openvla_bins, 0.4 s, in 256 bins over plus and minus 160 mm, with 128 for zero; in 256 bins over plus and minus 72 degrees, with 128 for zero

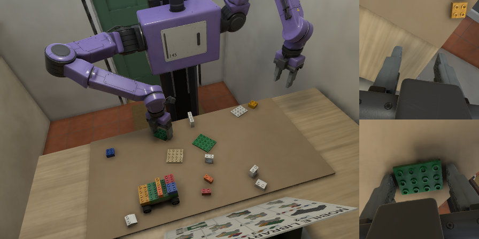R -78 60 978, 10 70 71, -85 -31 42, 75. L 423 -159 906, 10 69 72, -55 -56 62, 48. Base. Camera 754, -10 -69 -71

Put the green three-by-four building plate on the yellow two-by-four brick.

128 128 128 128 128 128 143 128 128 128 128 128 128 132 128 128 128
